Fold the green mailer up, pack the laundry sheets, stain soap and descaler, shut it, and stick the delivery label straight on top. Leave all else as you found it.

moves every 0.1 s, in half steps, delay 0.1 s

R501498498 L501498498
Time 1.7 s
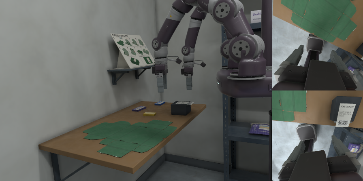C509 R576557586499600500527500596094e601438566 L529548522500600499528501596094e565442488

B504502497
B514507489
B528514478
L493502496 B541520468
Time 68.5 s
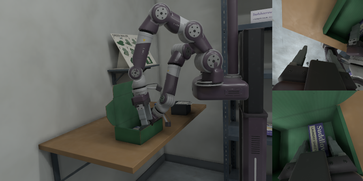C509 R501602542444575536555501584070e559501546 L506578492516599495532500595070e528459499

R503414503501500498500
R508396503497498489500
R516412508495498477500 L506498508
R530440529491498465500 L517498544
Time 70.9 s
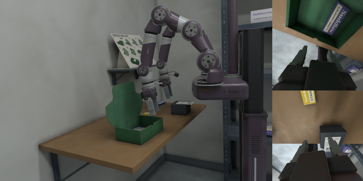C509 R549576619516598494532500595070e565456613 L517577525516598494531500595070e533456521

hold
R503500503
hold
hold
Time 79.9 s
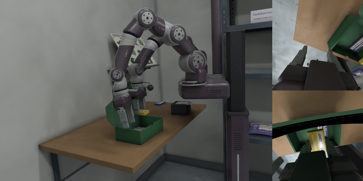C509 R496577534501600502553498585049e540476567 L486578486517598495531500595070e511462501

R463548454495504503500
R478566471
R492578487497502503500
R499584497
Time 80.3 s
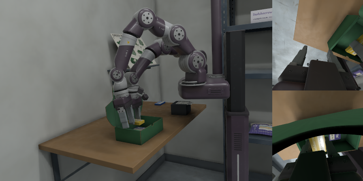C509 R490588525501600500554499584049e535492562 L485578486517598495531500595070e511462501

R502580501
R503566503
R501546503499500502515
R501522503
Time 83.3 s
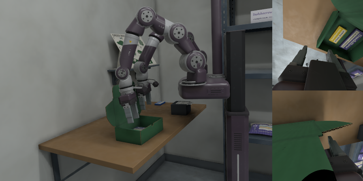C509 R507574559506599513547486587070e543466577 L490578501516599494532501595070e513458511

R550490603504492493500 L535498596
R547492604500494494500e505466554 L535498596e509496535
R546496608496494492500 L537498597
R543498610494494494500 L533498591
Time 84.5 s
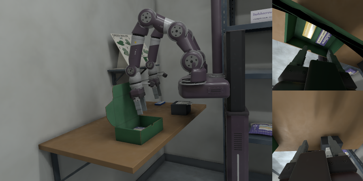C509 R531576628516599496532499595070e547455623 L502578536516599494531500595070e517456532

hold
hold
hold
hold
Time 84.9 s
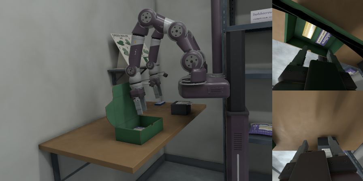C509 R532576631516599495531500595070e547456626 L502578535516599494531500595070e517456532

R502500501
R500500500
L501500498
hold
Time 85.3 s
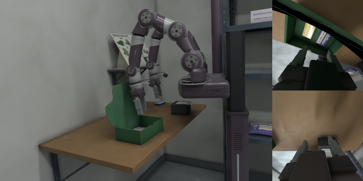C509 R532576631516599495531500595070e547456626 L502578536516599494531501595070e517456532

hold
hold
R509510543497486508524
R514520589496472518500
R517526611497466522500
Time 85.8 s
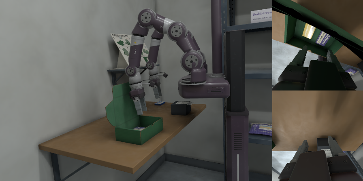C509 R532577634515599495528501596074e547457628 L502578535516599494531500595070e517456532

R519524614499464523500
R519524612499464521500
R517524611499466521500
R516524609499466523500
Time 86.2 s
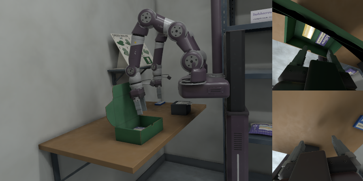C509 R534582655503600494506506600094e554461645 L502578536516599494531500595070e517456532

R518524609499466523500
R517524611501464523500
R518524609501464522500
R516524609501466523500
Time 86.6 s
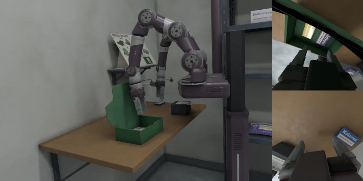C509 R538588681488599489477507597094e562470661 L502578536516599494531500595070e517456532

R516524609499466523500
R516524609499466523500
R516522602499468521500
R510512565501480515500
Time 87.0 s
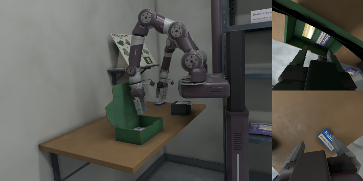C509 R541593703476596482452504588094e570484674 L502578536516599494531500595070e517456532

R504502525
hold
hold
hold
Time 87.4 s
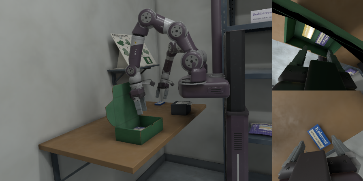C509 R542594712472594480444501583094e573491679 L502578536516599494531501595070e517456532

hold
R501500498
R501498496
hold
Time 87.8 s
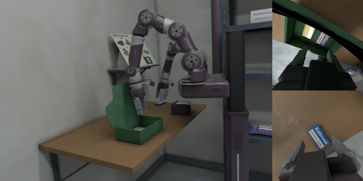C509 R542595712472594480444501583094e573491679 L502578536516599494531501595070e517456532

R501496496
hold
hold
R496526499500498500500
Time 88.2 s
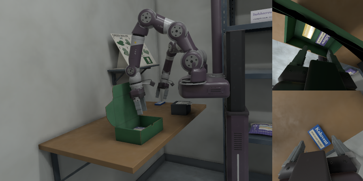C509 R542595712472594481444500583094e573490678 L502578536516599494531501595070e517456532

R492552499502496501500
R490556499
R494538498
R497518497
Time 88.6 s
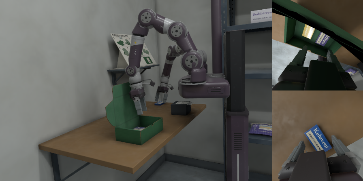C509 R540604712472594480443500582094e572498680 L502578536516599494531501595070e517456532

hold
hold
R503498497500500500460
R503498499500500500460
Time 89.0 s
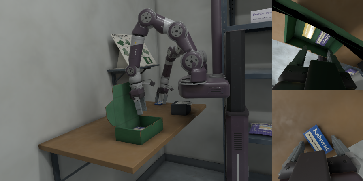C509 R540605712472594481443500582094e571500680 L502578536516599494531501595070e517456532

R501498498500500500460
R501498498500500500460
R501498496500500500490
R501498498500500500490
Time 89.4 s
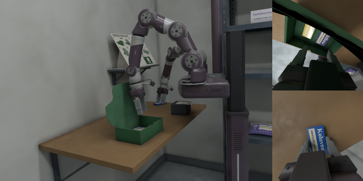C509 R540605712472594480443500582055e571500680 L502578536516599494531501595070e517456532

R501498498500500500490
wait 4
R507458498
R509420497501504498500
R507412479502510494500
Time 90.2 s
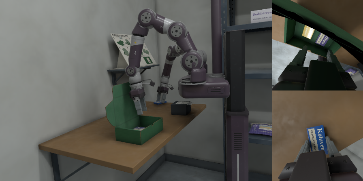C509 R540601712472594481443500582055e572498680 L502578536516599494531501595070e517457532

R501432452499516489500
R496454425501522485500
R489470408500528481500
R488476399501530479500
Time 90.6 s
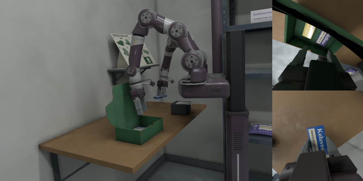C509 R540589701477596486455502589055e571481672 L502578536516599494531501595070e517457532

R486478396501532479500
R489478395503532480500
R489478395503532480500 L503498499
R487478394500532481500
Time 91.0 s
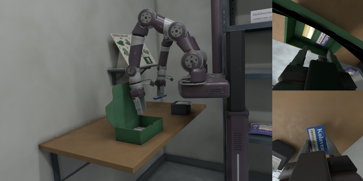C509 R538585680488599492478505597055e564468660 L502578536516599494531501595070e517456532

R487480394500532481500
R486478396501532479500
R486478396503532480500
R489478393501532479500
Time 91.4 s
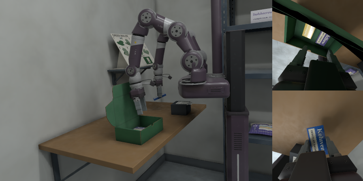C509 R535581659501600495502505600055e556461646 L502578536516599494531501595070e517456532

R489478395500532481500
R489478395500532481500
R489480401501530484500
R494488435500520487500
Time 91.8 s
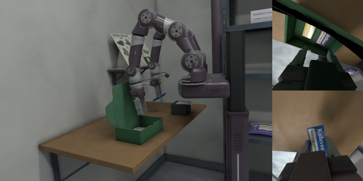C509 R533577638513599496525501597055e550457631 L502578536516599494531501595070e517456532

R498494474
hold
hold
hold
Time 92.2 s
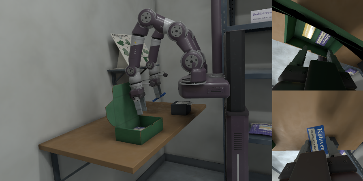C509 R532576632517598495531500595055e548456626 L502578536516599494531500595070e517456532

hold
R487500456504504508500 L487498456
R470502414508508513500 L472498415
R463502391509508516500e484492423 L465500391e491504459
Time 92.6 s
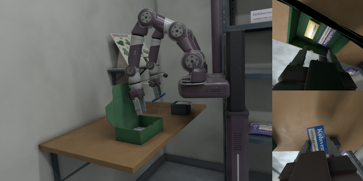C509 R530576627514599496533499595055e548456624 L500578531516599494531500595070e517456530

R463502391507508517500 L465500391500500500500
R462504392504508518500 L465498391
R467504398504510518500 L470498401
R485504413506510521500 L481498437
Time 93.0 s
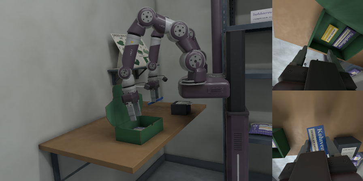C509 R523577607504600502538497593055e546455607 L494578511516599496531499595070e514458515

R503506427504508525500 Le489502488
R509506429501508528500
R504506425502508524500 L504496501498500499500
R492506417504508520500
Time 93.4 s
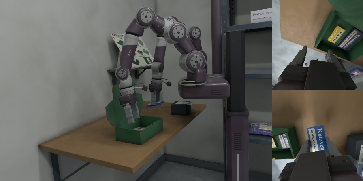C509 R522579588485599506545501590055e553457595 L491578503516599495531499595070e512459511

R477504410504508518500
R462502405506508515500 L500500500
R454500404505508510500
R451500408506506508500
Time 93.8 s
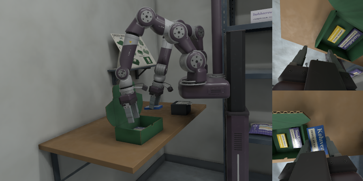C509 R516579569475596512550502587055e561465585 L491578503517598495531500595070e512459510

R446500408504506506500
R444502409505506504500
R445510414506504502500
R460532436503502503500
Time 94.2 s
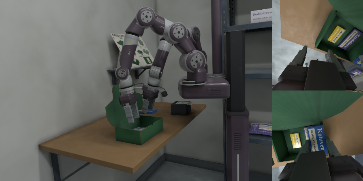C509 R506580550473595518554500584055e555473572 L491578503517598495531500595070e512459511

R481556462501502504500
R496574486
R501576498
R504562501
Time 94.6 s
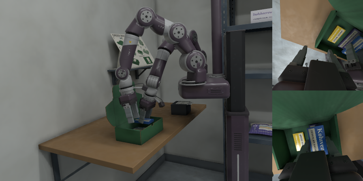C509 R501592543472594520555499583055e551485564 L491578503517598495531500595070e512459511

R503546503499498502513
R502524501
hold
hold
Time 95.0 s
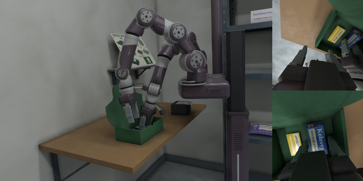C509 R501601543472594519555499584068e549493562 L491578503517598495531500595070e512459511

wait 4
R503498503
hold
hold
hold
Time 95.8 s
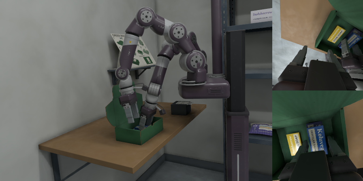C509 R502601543471594519555500584068e549493562 L491578503517598495531500595070e512459511

R502454501
R501410503500500500503
R506398513499500497500
R512416527497498495500 L506498508
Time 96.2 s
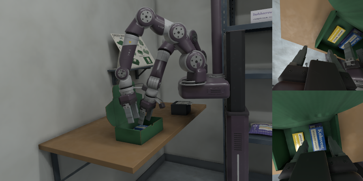C509 R502589543471594518554500584071e551486564 L491578503517598495531500595070e512459511

R521442556497496491500 L517498544
R530470582496494488500 L529498584
R536486599492494485500 L536498605
R541492604493494483500 L540498608
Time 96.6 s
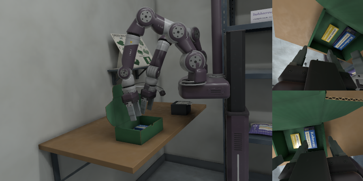C509 R506580556477596514551500586071e554473574 L494578514517598494531500595070e513458516

R543494605493492483500 L540498606
R541494604493492483500e492462561 L539498597e513498538
R541494604493492483500 L527498564
R541494604493492483500 L512498527
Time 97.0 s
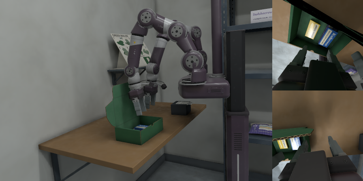C509 R513578577487599507546499589071e554464587 L501578534517598494531501595070e516457530

R541494604493492483500
R542492603495492484500
R543494605493492483500
R543494603493492483500
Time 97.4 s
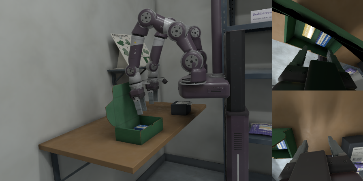C509 R521577599499600502540499592071e552459601 L502578536517598495531500595070e517456532

R541494604493492483500
R541492604495490484500
R543494605495490484500
R541494598495492484500
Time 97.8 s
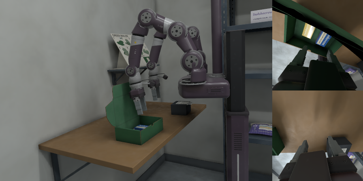C509 R528576620510599496534500594071e552458615 L502578536517598495531500595070e517456532

R527496564497496489500
R511498525
hold
hold
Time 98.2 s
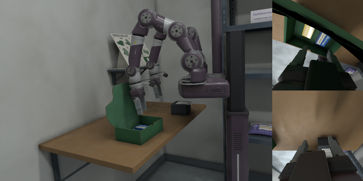C509 R532576631516599494531501595071e553458624 L502578536517598495531500595070e517456532

hold
hold
B499503499
B496511496
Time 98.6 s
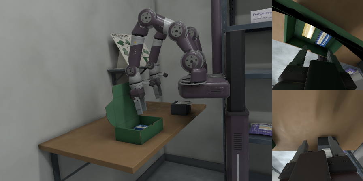C509 R532576631516599495531500595071e553458624 L502578536517598495531500595070e517456532

R503498497 B492523491
B487535487
B484546483
B481555480
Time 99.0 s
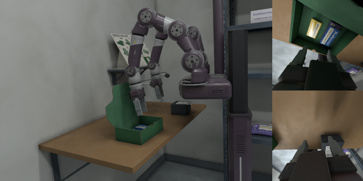C509 R535576622516598494534500594071e554458616 L502578528516598494534500594070e517456525

B479560478
B478562477
B478562476
B480559477
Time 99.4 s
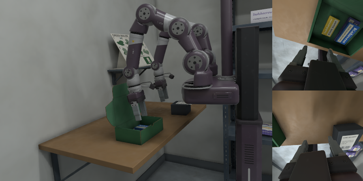C509 R539576599516599493540500592071e558458593 L500578507516598493540500592070e515456504

B482553480
B484545484
B487534488
B492522492
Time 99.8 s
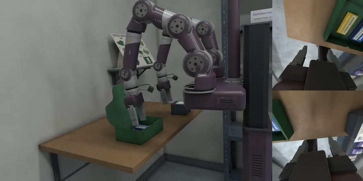C509 R541576579516599493545499589071e560458572 L497578489516598493545500589070e512457486

hold
hold
hold
R480482497498476506469 L483484513506522502470 B500501500
